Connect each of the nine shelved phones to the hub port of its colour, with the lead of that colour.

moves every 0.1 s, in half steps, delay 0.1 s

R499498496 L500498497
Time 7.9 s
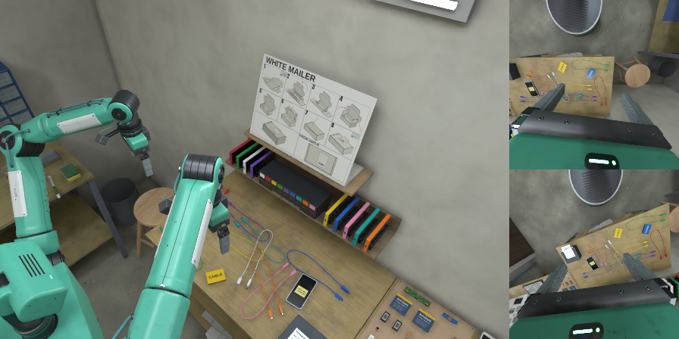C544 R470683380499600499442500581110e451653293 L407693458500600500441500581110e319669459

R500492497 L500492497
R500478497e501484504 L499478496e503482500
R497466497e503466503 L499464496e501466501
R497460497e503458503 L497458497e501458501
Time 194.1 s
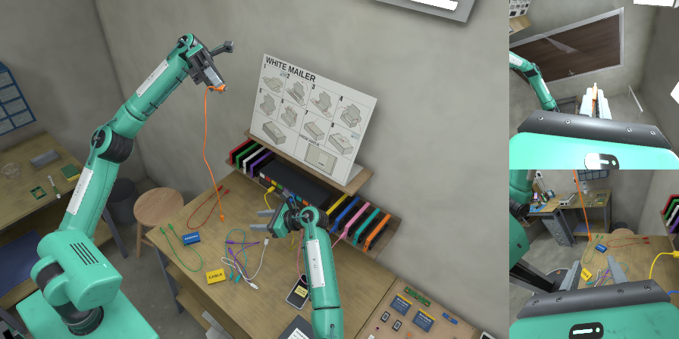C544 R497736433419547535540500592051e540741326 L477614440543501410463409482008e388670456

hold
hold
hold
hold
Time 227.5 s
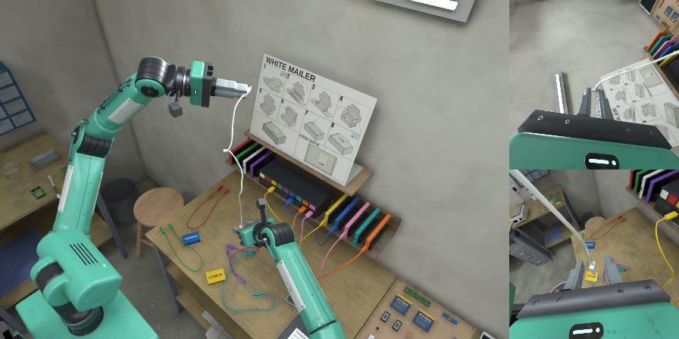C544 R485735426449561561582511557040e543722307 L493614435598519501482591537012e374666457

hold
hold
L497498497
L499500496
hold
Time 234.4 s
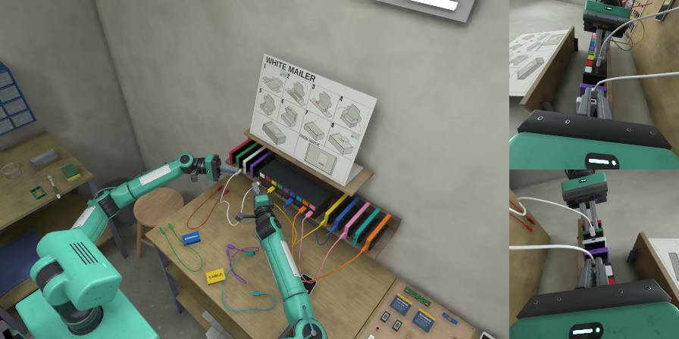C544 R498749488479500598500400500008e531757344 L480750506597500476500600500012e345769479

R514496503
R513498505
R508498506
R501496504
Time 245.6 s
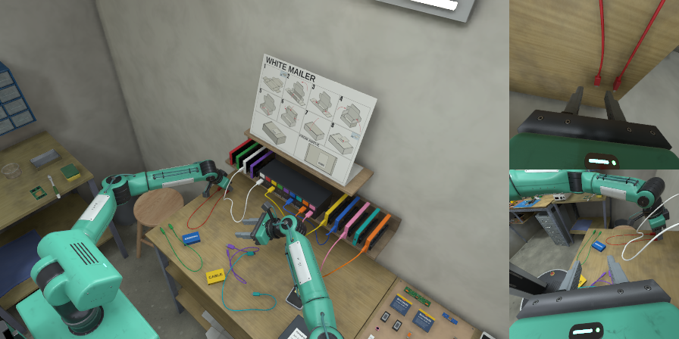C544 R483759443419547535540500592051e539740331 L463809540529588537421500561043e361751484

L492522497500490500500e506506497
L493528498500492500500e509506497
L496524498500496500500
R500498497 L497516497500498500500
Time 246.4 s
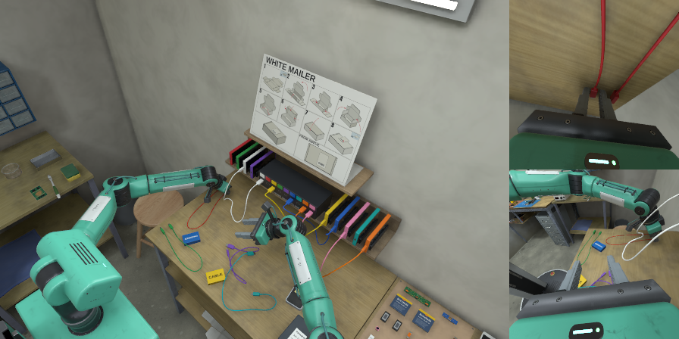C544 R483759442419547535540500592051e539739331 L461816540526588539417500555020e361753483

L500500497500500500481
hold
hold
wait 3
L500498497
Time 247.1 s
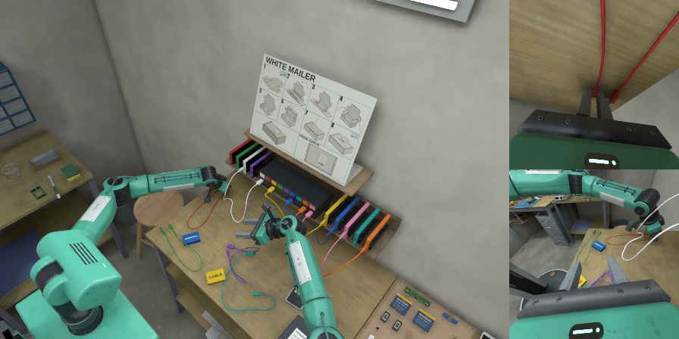C544 R483759442419547535540500592051e539739331 L461816540526588539416500555012e361753483

L499490496
L499478496
L497464494
L497466494
L497482497
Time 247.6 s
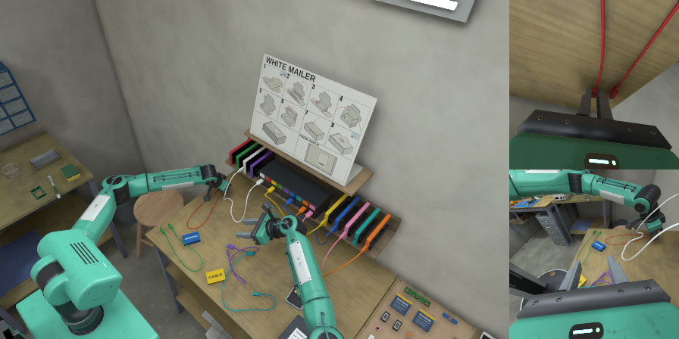C544 R483759443419547535540500592051e539739331 L461812539526588539417500555012e360752484

hold
hold
hold
L495490491
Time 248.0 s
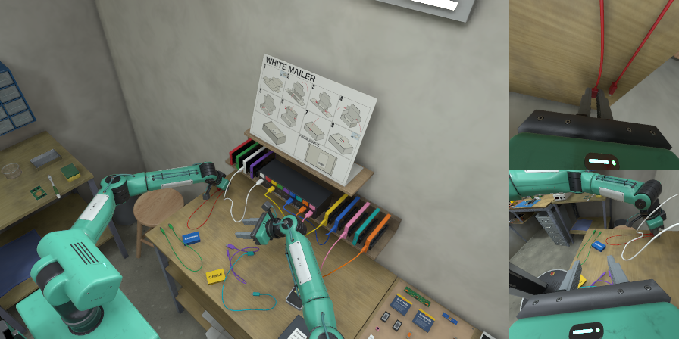C544 R483759443419547535540500592051e539739331 L461811539526588539417500555012e360751484

L488480484
L481464477500498497500
L474448467500496494500
L471432458497492489500
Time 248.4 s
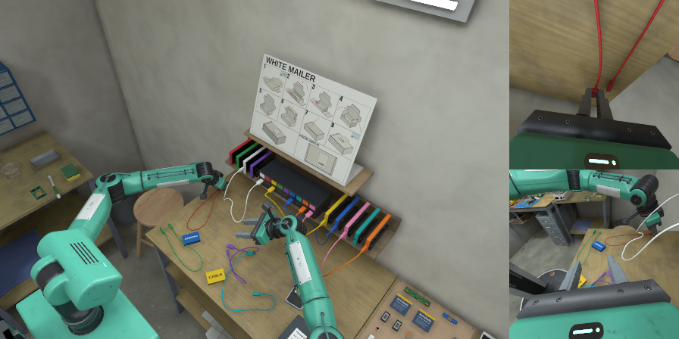C544 R483759443419547535540500592051e539739331 L458805535527588540416501554012e355749484

L473422451498488483500e449476501
L475416447498484477500e443476498
L477412447497480473500e444482496
L477410447497478470500e448484494
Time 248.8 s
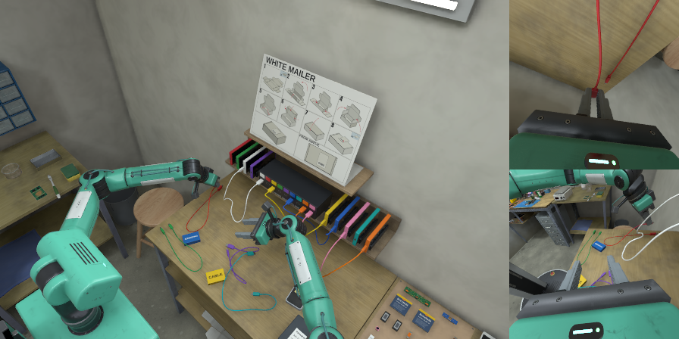C544 R483759442419547535540500592051e539739331 L452788525535584542412515545012e342744484

L477410447497478470500e452486493
L477410447497480470500e456488492
L479410448497480470500e459484492
L479410448497478470500
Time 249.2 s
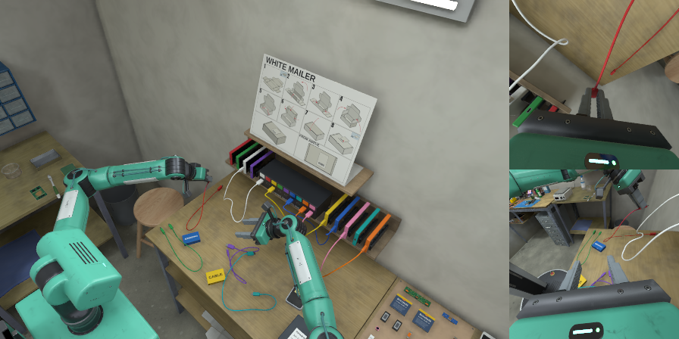C544 R483759443419547535540500592051e539739331 L447768514547575547412536530012e330741483

L477408447497478470500
L477410447497478470500
L476410448497478470500
L477408447498480469500
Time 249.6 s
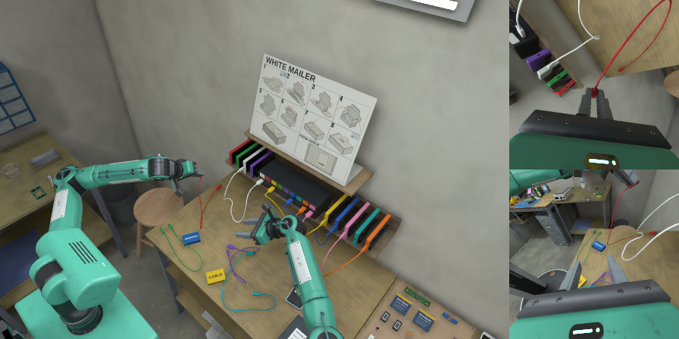C544 R483759443419547535540500592051e539739331 L442748502554564554419557513012e323737481

L477408450498480469500e493478498
L476408448497478470500e501476501
L476408448497478470500e511478503
L476410448498478472500e517476506
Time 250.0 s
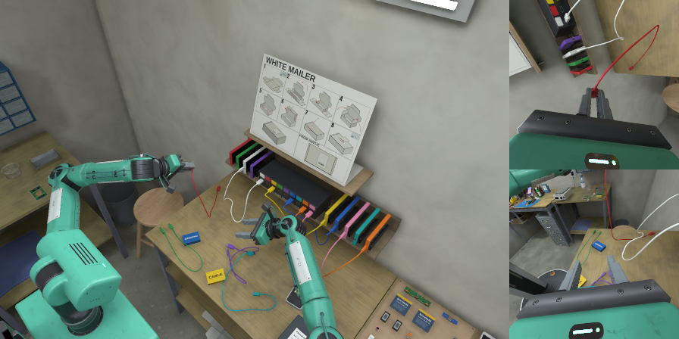C544 R483759443419547535540500592051e539740331 L437727491558552562434575499012e321733480

L476410448498478472500e521470508
L476410448498480472500e529470508
L476412451498480472500e537472510
L480418461499482476500e538468508
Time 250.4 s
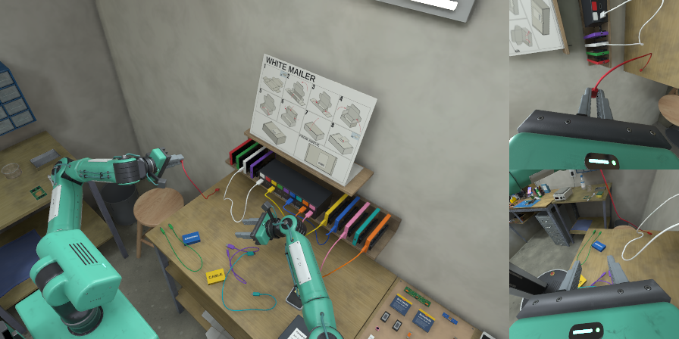C544 R483759442419547535540500592051e539740331 L431707481558540571453588489012e325726481

L485426470499488482500e537466504
L491436479499492490500e528468504
L495442489499496496500
R497498497 L497440494
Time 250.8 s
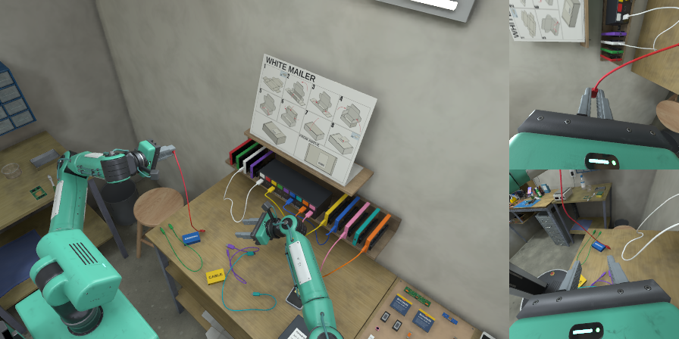C544 R483759442419547535540500592051e539739331 L428692475556534576465592484012e333719482

R494500497500502500500 L500436497501500499500
R482502498500506500500 L500424497
R465506498500512500500 L499412496e524454494
R444512496500522500500 L499402496e509432483
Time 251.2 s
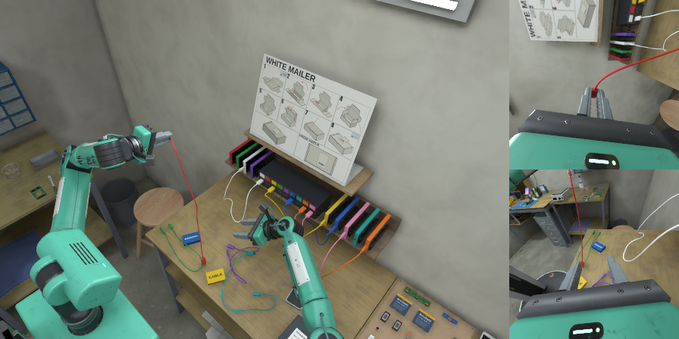C544 R480760443420547538543500590051e539739331 L428676475556534576465592484012e338711482

R427518495501528501500 L499396496e508428479
R420518493501530501500 L497398494e505430476
R421520495500528500500 L497408497e508440476
R438514495500522500500 L497430497e513462485
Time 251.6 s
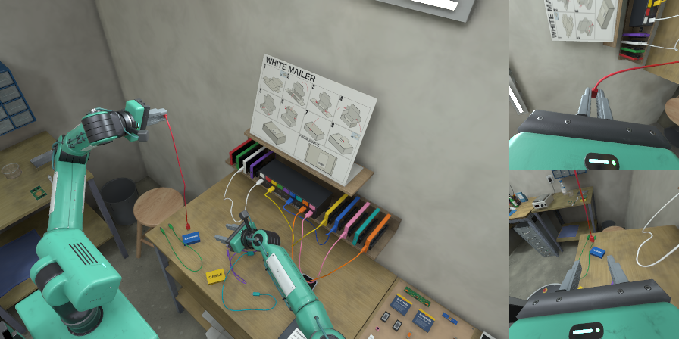C544 R464764442430547554561500579051e540736328 L428654475556534576465592484012e340695477

R458510496500516500500 L499454499e516476491
R479504498 L501476499
R493500498500502500500 L500492497
hold
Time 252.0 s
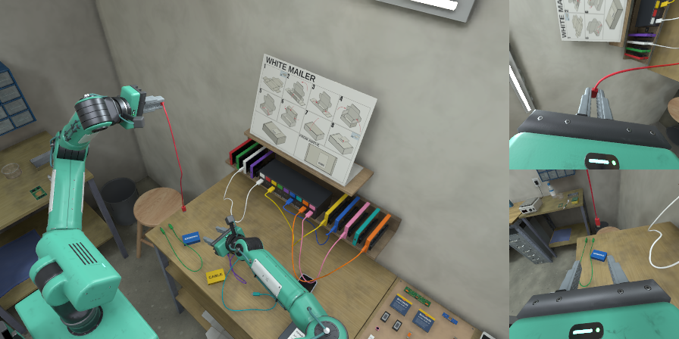C544 R457766442436547560568500573051e539726331 L428646475556534576465592484012e343689475

hold
hold
R500498497
hold
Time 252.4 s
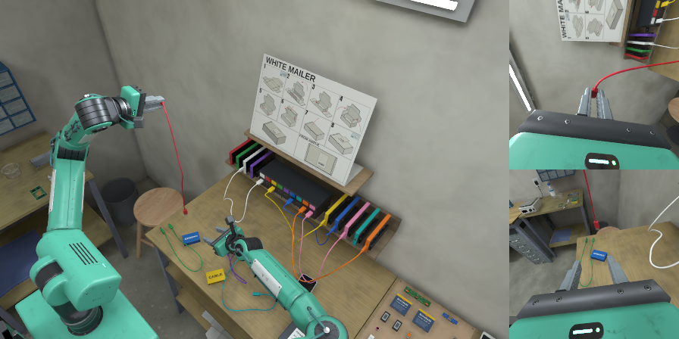C544 R457766442436547560568500573051e539725331 L428646475556534576466593484012e343689475

R502498496
L499498496
hold
hold
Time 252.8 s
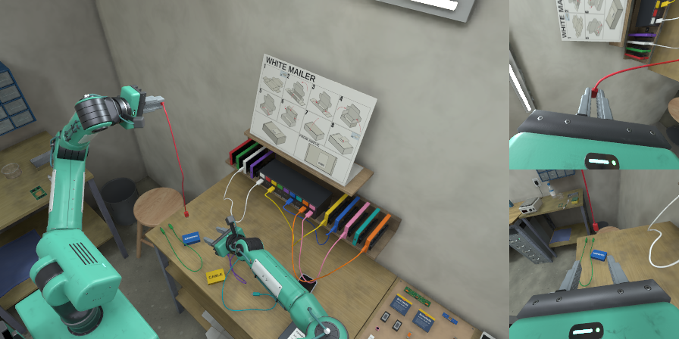C544 R457766442436547560568500573051e539726330 L428646475556534576466593484012e343689475

R499498499
hold
hold
hold
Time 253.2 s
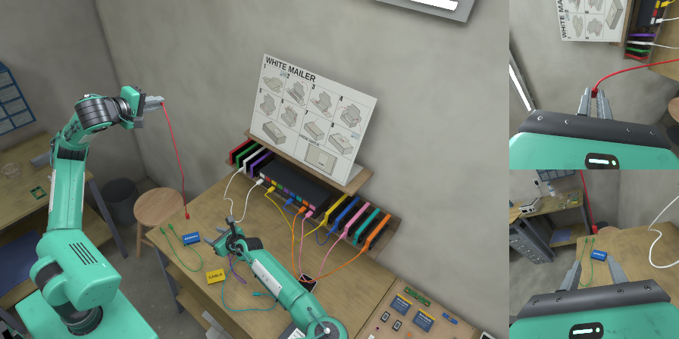C544 R457766442436547560568500573051e539726330 L428646475556534576466593484012e343689475

hold
hold
hold
hold
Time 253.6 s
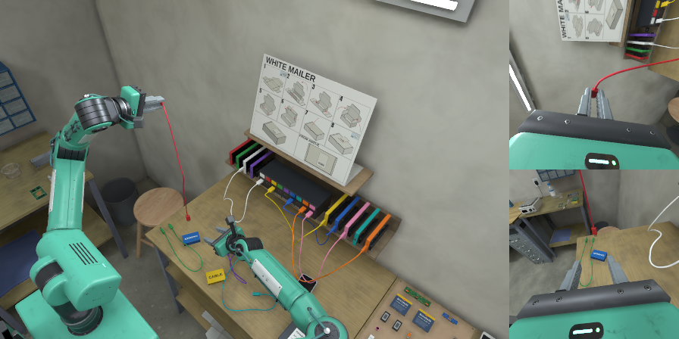C544 R457766442436547560568500573051e539726330 L428646475556534576466593484012e343689475

hold
hold
hold
hold
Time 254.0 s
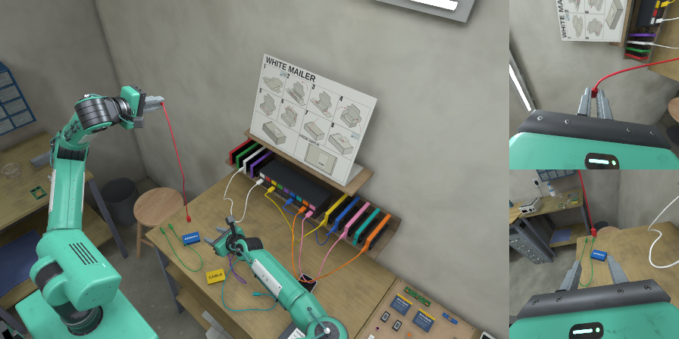C544 R457766442436547560568500573051e539726330 L428646475556534576466593484012e343689475

hold
hold
hold
hold
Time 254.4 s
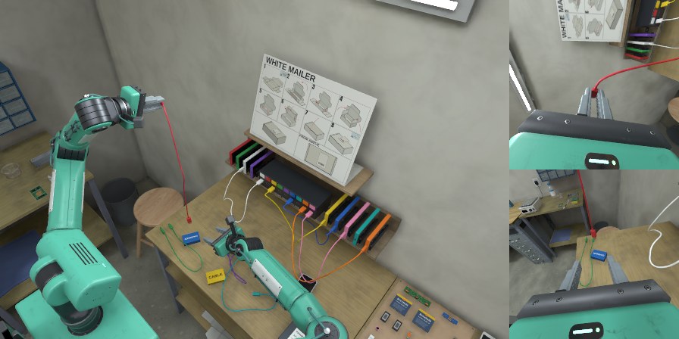C544 R457766442436547560568500573051e539726330 L428646475556534576466593484012e343689475

hold
hold
hold
hold
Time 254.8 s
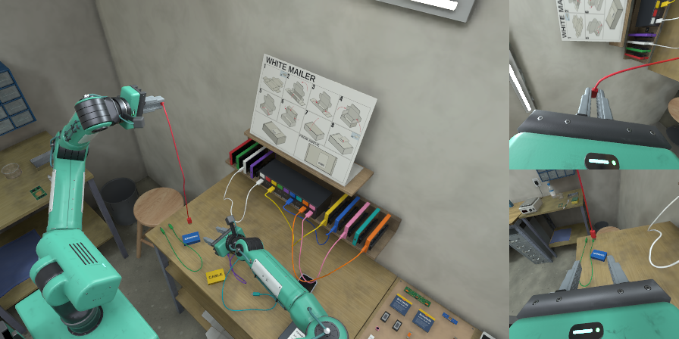C544 R457766442436547560568500573051e539726330 L428646475556534576466593484012e343689475

hold
hold
hold
hold
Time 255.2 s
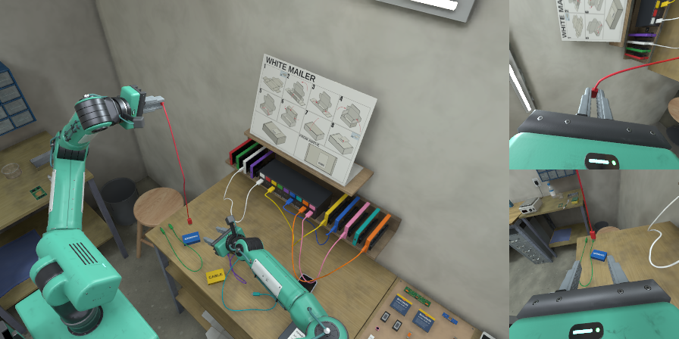C544 R457766442436547560568500573051e539726330 L428646475556534576466593484012e343689475

hold
hold
hold
hold
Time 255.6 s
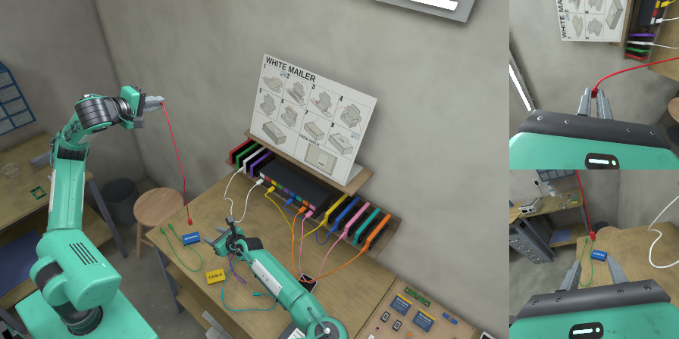C544 R457766442436547560568500573051e539726330 L428646475556534576466593484012e343689475

hold
hold
hold
hold
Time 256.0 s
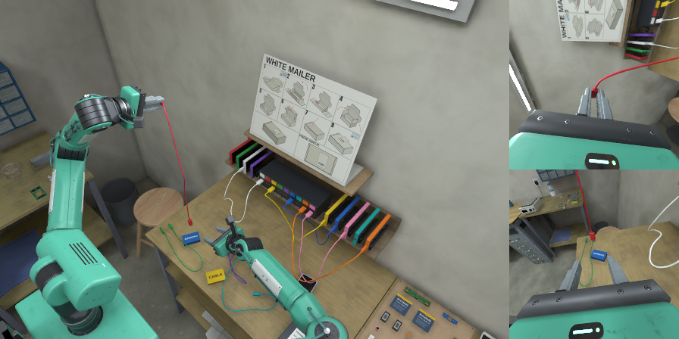C544 R457766442436547560568500573051e539726330 L428646475556534576466593484012e343689475

hold
hold
hold
hold
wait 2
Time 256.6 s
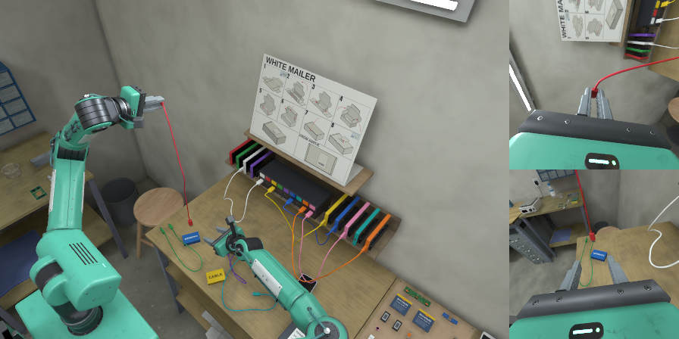C544 R457766442436547560568500573051e539726330 L428646475556534576466593484012e343689475

hold
hold
R489502505501502499489 L497498494500496500500e499494496
R474508519501504499500 L495498494500490500500e496484490
R454514535500508497500 L490498493500482500500e495474486
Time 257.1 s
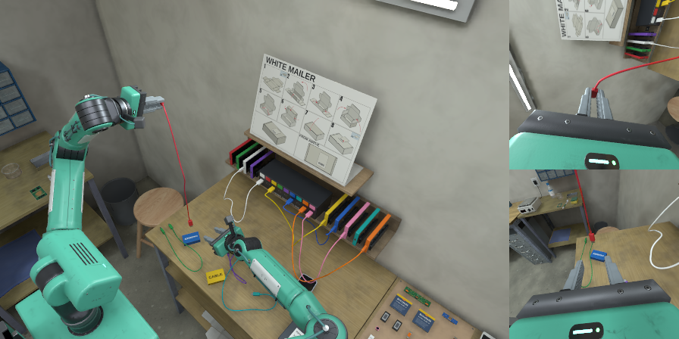C544 R455767443436547561569500572040e539725332 L428646475554534577466592483012e342688474

R436520549500512497500 L490498493500478500500e496466482
R431524555500512497500 L490498493500482500500e495470483
R435524553500510497500 L492498494500488500500e496480487
R446520548500508497500
